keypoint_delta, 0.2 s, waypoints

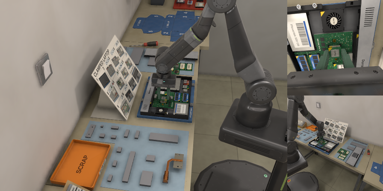R 76 893 1164, 1 100 0, -99 0 17, 32. Base. Camera 1744, -1 60 80, 100 2 0

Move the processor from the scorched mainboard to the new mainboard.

R500505500470500504531500494 B500500500
